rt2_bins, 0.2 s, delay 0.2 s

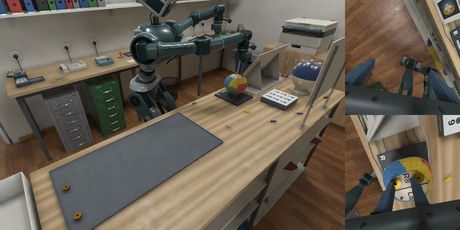R 560 40 180, 0 0 -100, 81 -59 0, 33. L 368 331 284, 0 0 -100, 19 -98 0, 110. Base. Camera 536 -1217 642, -27 79 -56, 95 31 -2

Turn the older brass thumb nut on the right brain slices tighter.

0 125 130 126 127 129 190 179 128 128 128 128 128 128 0 128 128 128
